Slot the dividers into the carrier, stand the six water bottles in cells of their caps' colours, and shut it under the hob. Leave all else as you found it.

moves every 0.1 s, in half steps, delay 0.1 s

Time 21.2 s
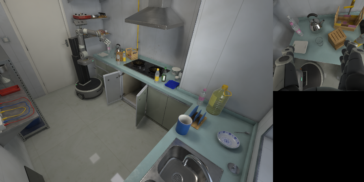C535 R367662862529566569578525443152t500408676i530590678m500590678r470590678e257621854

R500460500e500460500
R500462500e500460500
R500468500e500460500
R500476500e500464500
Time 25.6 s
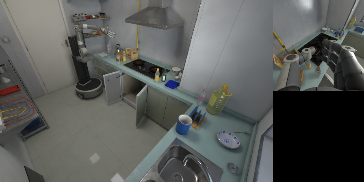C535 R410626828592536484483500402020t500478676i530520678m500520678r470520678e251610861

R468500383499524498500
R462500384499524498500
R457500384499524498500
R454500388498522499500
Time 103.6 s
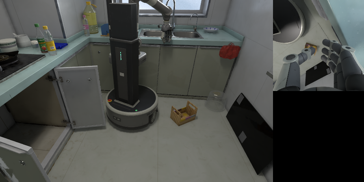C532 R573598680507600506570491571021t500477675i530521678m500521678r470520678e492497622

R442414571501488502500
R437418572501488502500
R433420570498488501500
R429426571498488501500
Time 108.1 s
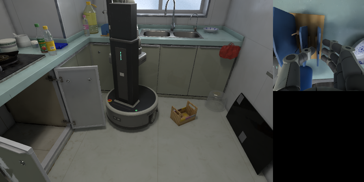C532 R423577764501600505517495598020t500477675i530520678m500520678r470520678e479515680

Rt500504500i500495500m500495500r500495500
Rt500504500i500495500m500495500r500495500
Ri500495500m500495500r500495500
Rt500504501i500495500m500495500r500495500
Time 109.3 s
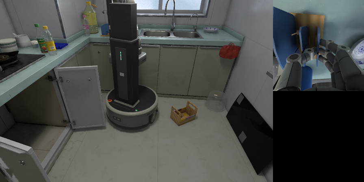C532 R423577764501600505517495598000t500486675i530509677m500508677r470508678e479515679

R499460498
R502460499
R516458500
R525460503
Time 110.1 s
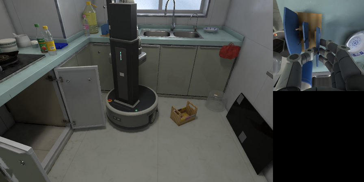C532 R427564765501600505518495598000t500487675i530509677m500508677r470508678e478515679

hold
R499500498
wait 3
R544480501500502500500
R589462504500504500500e540484483
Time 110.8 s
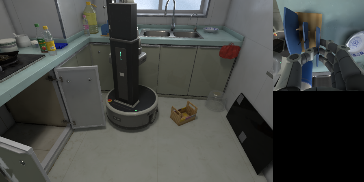C532 R427564764501600505518495598000t500487675i530509677m500508677r470508678e478515679

R614460502500506500500
R616468498500506500500
R616474493500506500500
R620476487500506500500
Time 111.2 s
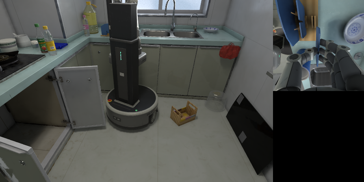C532 R449556765501600506522494597000t500487675i530509677m500508677r470508678e488510673

R618482481499506498500
R617484474500506497500
R616486470502508499500
R614488464500508500500
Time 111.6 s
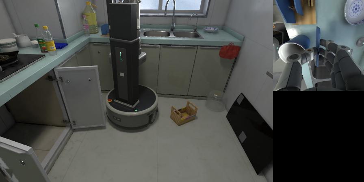C532 R479551760501600507527493596000t500487675i530509677m500508677r470508678e497504659

R612490458499508498500
R611492453499508498500
R608494446499508498500
R605496440499508498500
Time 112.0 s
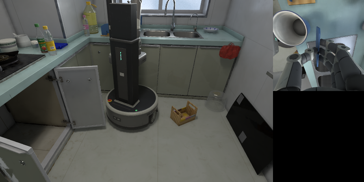C532 R501550752502600507532493594000t500487675i530509677m500508677r470508678e499501651

R602500435500508500500
R599504432500508500500
R596508427499510498500
R591510421500510497500
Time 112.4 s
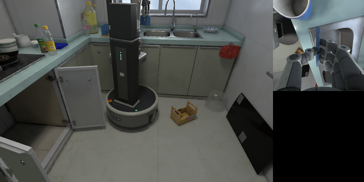C532 R525550738502600507538493592000t500487675i530509677m500508677r470508678e498498639

R585516418499510498500
R583520414499510498500
R578528415499510498500
R572532410500510500500i500487495r500487494
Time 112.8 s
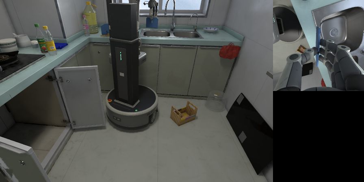C532 R547554717503600507546492589000t500487675i530509677m500508677r470508678e493497628

R569540410499512498500
R565548411499512498500
R562556413499512498500
R558562416500512500500
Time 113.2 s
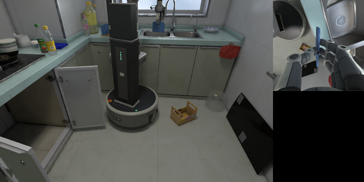C532 R562564697504600507553492584000t500487675i530508678m500508677r470508678e489497622

R555570421499512498500
R552576424499512498500
R550580428499512498500
R548584429500512497500
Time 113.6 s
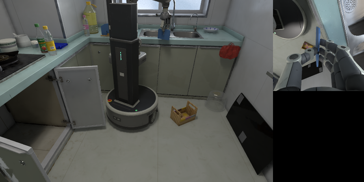C532 R574581680504600507561492579000t500487675i530508678m500508677r470508678e490497622

R546588433502512499500
R546590436500510500500
R546592439499510498500
R543592438500510497500
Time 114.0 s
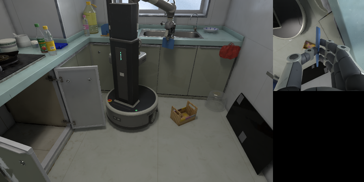C532 R585601665505600507567492573000t500487675i530508678m500508677r470508678e497497625

R540594441500510497500
R540596441500510497500
R540596441499510498500
R540596441499510498500
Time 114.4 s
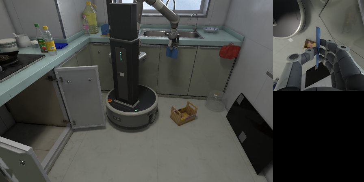C532 R593620653506600507572491568000t500487675i530508678m500508677r470508678e507498630

R540598441500510497500e582524514
R539596439500510497500
R536596439500510497500
R534596440500508497500
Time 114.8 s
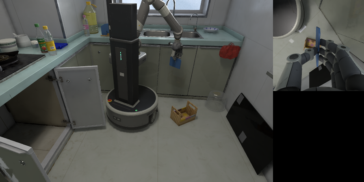C532 R602641639507600506578491563000t500487675i530508678m500508677r470508678e526504634

R533598438500508497500
R533598438500508497500
R533598438500508497500
R530596438502508499500
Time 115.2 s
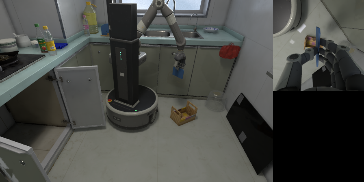C532 R610666623508600506582491557000t500487675i530508678m500508677r470508678e552518629

R529598439502508499500
R527600441500508497500
R524602440500506497500
R523602441500506497500
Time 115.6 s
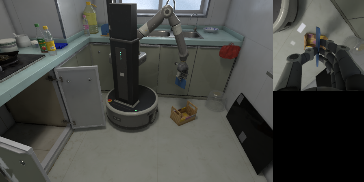C532 R616689609508600505585490551000t500487675i530508678m500508677r470508678e568535617

R521604446500506497500
R519606450500506497500
R517608454500506497500
R514610456500506497500
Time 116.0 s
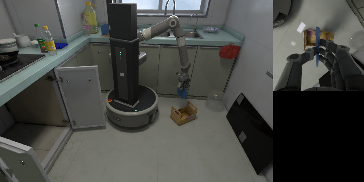C532 R620712596509600505588490547000t500487675i530508678m500508677r470508678e578555604

R512614463
R511614471500502497500
R510610480500502497500i500487493
R507600489500502497500
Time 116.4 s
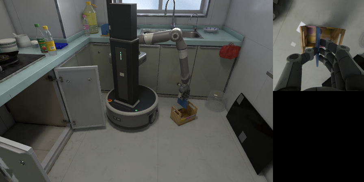C532 R622735588509599505589490545000t500487675i530508678m500508677r470508678e582573597

R505578493
R504554499
R503526500
hold
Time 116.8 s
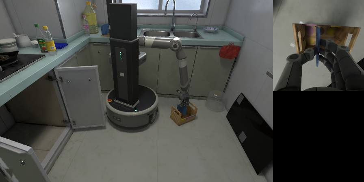C532 R622753586510599505589489544000t500487675i530508677m500508677r470508678e584592593

hold
R501500502
R501502502
R501512502498502501500
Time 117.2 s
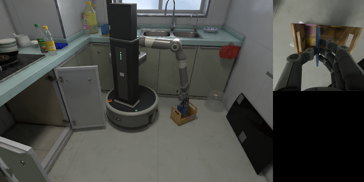C532 R623753586510599505589489544000t500487675i530508677m500508677r470508678e584592593

R501524502497502500500
R501528502
R500526500
R500526500
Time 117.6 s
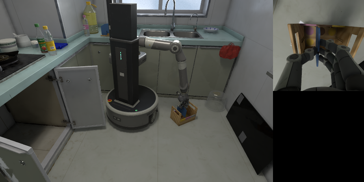C532 R623758586510599504589489543000t500487675i530508677m500508677r470508678e584596595

R500528500
R500530500
R500536500
R500542500
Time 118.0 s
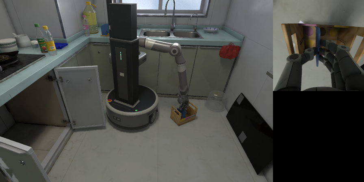C532 R623765586510599504589489543000t500487675i530508677m500508677r470508678e584605595

R500544500
R500540500
R500536500
R500526500
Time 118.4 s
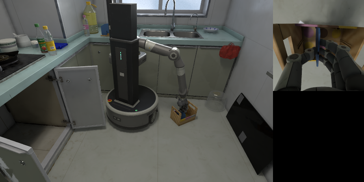C532 R623774586510599504589489543000t500487675i530508677m500508677r470508678e583613596

R500518500
R500508500
hold
R500500500
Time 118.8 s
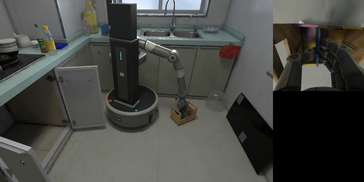C532 R623778586510599504589489543000t500487675i530508677m500508677r470508678e582617596

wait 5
R501500502
Ri500487494r500486493
hold
hold
R504500502t500511495i500494497m500495498r500493497
R505496503t500501500i500499500m500499500r500500501
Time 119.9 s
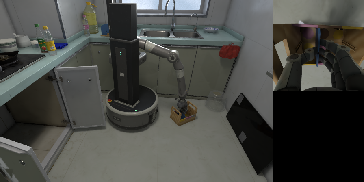C532 R623778586510599504589489543000t500486675i530508677m500508677r470508678e582618596

R504482502t500499500i500501500m500502500r500502500
R503466500t500498500i500503500m500503500r500503500
R507452502t500497499i500504499m500504499r500504499e513452510
R509444505e513442513
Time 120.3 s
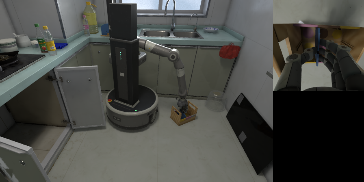C532 R624773587510599504589489543004t500483675i530511677m500511677r470511678e583611597

R508436504t500498499e510436503
R502438499t500499501i500504501m500504501r500504501
R500460500i500504501m500504501r500504500
Rt500499501
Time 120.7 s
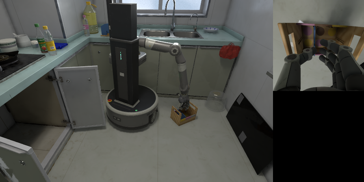C532 R625760587511599503589489543010t500481675i530514677m500514677r470515678e585598597

Rm500502501r500502500
hold
Ri500501500
R500492500e500492500
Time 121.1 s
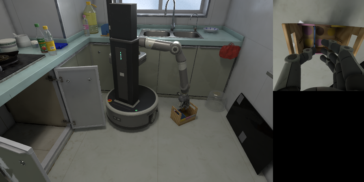C532 R625760588510599504589489543013t500481676i530517678m500517678r470517678e585598597

R500480500e498480501
R500468500e500470500
R500458500e498458501
R499450498e498448501
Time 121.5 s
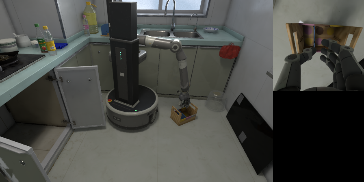C532 R625753588510599504589489543013t500481676i530517678m500517678r470517678e585591597

R500440500e500440500
R500448500e500448500
R500456500e498456501
R498458501e498456501
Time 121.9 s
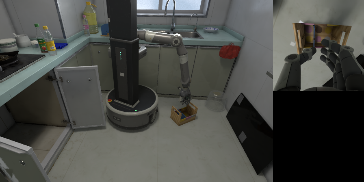C532 R625741588510599504589489543013t500481676i530517678m500517678r470517678e585580597

R500454500e498454501
R500458500e498458501
R500460500e498458501
R498458501e500458500
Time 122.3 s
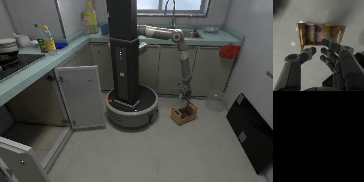C532 R625732588510599504589489543013t500481676i530517678m500517678r470517678e585572597

R500460500e498460501
R500470500e500472500
R500484500
hold
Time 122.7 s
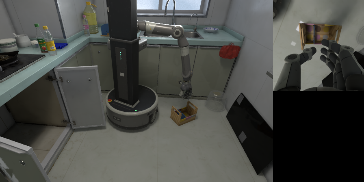C532 R625725588510599504589489543013t500481676i530517678m500517678r470517678e585563597

hold
hold
hold
hold
R497482515500498500500t500498500i500501500m500501500r500501500
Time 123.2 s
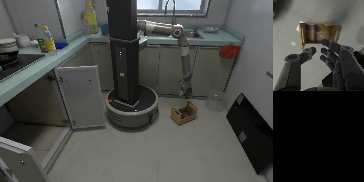C532 R625725588510599504589489543013t500481676i530517678m500517678r470517678e585563597

R494460535500494500500t500496500i500503500m500503500r500503500
R489438554500490500500t500497500
R485426568500488500500
R481416576500488500500
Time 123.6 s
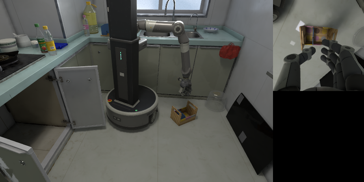C532 R623714597511599504587489548019t500478676i530520678m500520678r470520678e586549602

R478410579501488502500
R477408577501486502500
R474410577500486503500
R471410576500484503500
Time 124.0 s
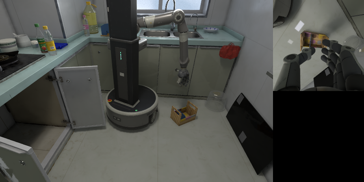C532 R618694614510599505581488557019t500478676i530520678m500520678r470520678e583528613

R468410573501484502500
R466408570501484502500
R464408571500484500500
R462410571500482500500
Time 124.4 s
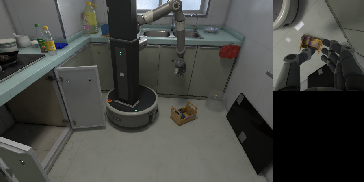C532 R611674630510599507574488567019t500478676i530520678m500520678r470520678e574508625

R459410568501482502500
R458410569500480503500
R456410567500478503500
R454410567501478502500e417428547
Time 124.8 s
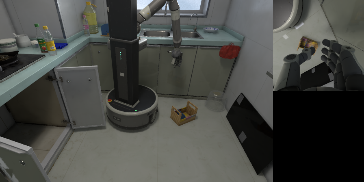C532 R602656644509599508565488575019t500478676i530520678m500520678r470520678e563494634

R452410566501476502500
R449410565501474502500
R448410564501472502500
R445412563500470503500
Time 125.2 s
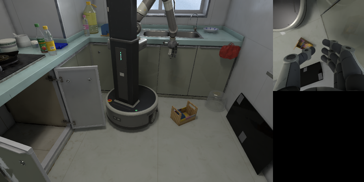C532 R591636659508599510550488586019t500478676i530520678m500520678r470520678e543478642

R443414563498468501500
R441414561501464502500
R440414560501462502500
R437416559500460503500
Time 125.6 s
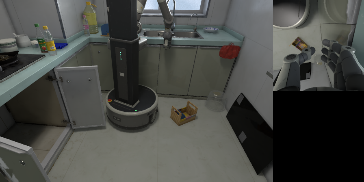C532 R578616672505599512526487596019t500478676i530520678m500520678r470520678e521468640

R435418559500458503500
R435420556501458502500
R436426551501458502500
R436430548500458503500
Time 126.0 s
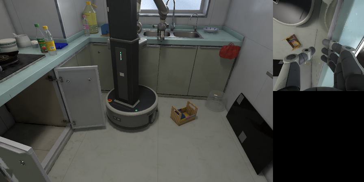C532 R563598685501599513496487599019t500478676i530520678m500520678r470520678e503463633

R437432547500458503500
R439436545500458503500
R438440544500458503500
R439442543501456502500
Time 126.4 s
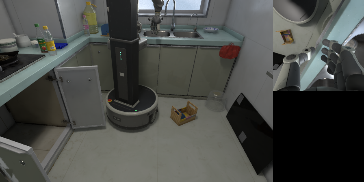C532 R547581696496599512461487591019t500478676i530520678m500520678r470520678e491462625

R440444540501456502500
R438446538500458503500
R438450538500458503500
R437454537501458502500
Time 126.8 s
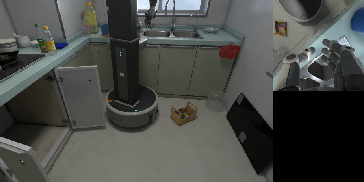C532 R532569704492599510433487573019t500478676i530520678m500520678r470520678e487462622

R438456534501458502500
R438458534500458503500
R436462535500458503500
R436466535500458500500
